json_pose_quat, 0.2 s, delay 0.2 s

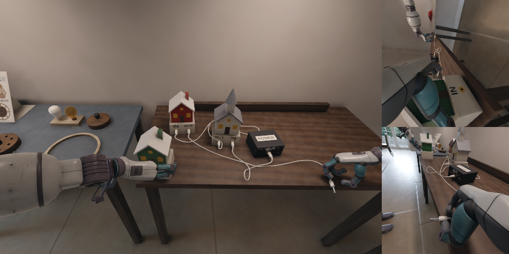R 533 -657 23, -29 27 -92, 67 74 1, 14, tips 24 34 133, 26 82 135, 9 54 93. L 616 119 91, 73 -12 -67, 16 99 0, 119, tips 21 36 139, 30 -151 139, 6 -152 140. Base. Camera 135 -6 702, 76 -6 -64, -8 -100 0
{"right": {"position": [0.533, -0.657, 0.023], "rotation": [0.190, -0.351, -0.914, -0.077], "gripper": 0.014, "thumb": [0.024, 0.034, 0.133], "index": [0.026, 0.082, 0.135], "middle": [0.009, 0.054, 0.093]}, "left": {"position": [0.616, 0.119, 0.091], "rotation": [0.404, 0.071, 0.911, -0.032], "gripper": 0.119, "thumb": [0.021, 0.036, 0.139], "index": [0.030, -0.151, 0.139], "middle": [0.006, -0.152, 0.140]}, "base": [0.000, 0.000, 0.000]}

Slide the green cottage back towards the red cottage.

{"right": {"position": [0.535, -0.650, 0.017], "gripper": 0.017, "thumb": [0.024, 0.032, 0.133], "index": [0.025, 0.085, 0.135]}, "left": {"middle": [0.006, -0.151, 0.140]}}
